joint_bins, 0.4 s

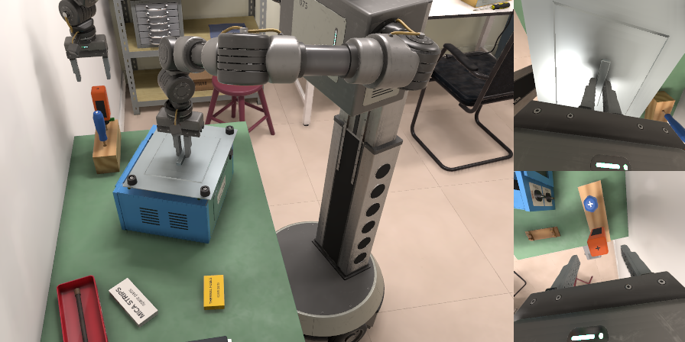R joints 111 34 -133 67 -67 27 51, 618 -432 273, 0 0 -100, 94 -33 0, 75. L joints 101 -9 -113 82 -67 14 51, 498 -45 213, 0 0 -100, 75 -66 0, 14. Torso joints 835. Base. Camera 838 907 1040, -38 -64 -67, -87 50 2

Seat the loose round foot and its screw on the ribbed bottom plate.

128 128 128 128 128 128 128 175 120 110 119 102 133 132 123 0 128 128 128 128
